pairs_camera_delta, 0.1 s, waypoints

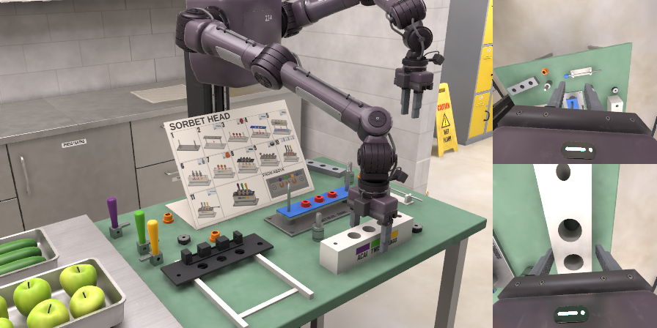R 292 179 1116, 2 93 36, 57 28 -77, 78. L 473 -150 1355, 3 94 35, 34 32 -88, 36. Base. Camera 604, -2 -93 -36

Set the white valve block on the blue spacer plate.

R: position x=+0 y=+0 z=+0 rotation rx=+0.1 ry=-0.2 rz=+0.1 grip=-36 | L: position x=+0 y=+0 z=+0 | base forward=+0 left=+0 turn_left=+0.0
